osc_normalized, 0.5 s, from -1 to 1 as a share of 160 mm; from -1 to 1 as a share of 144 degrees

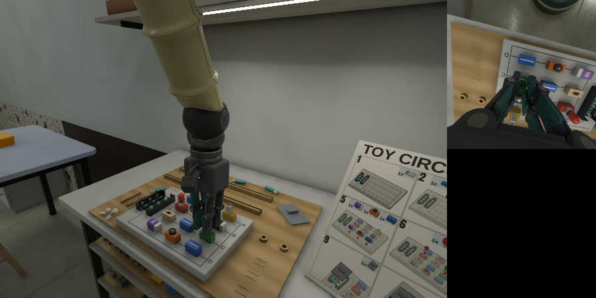R 615 -515 886, -1 0 -100, 52 86 0, 14. Camera 197 -602 1213, 93 12 -35, 13 -99 1

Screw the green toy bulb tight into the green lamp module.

[-0.008, -0.008, -0.002, 0.002, -0.003, -0.443, 0.78]
